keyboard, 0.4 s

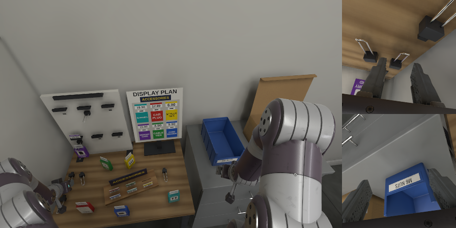R 254 679 353, 13 88 45, -96 0 27, 94. L -541 862 394, -20 77 60, -95 0 -32, 41. Base. Camera 1654, 0 68 73, 100 0 0

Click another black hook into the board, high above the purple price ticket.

L> a11 f20 w24 q1
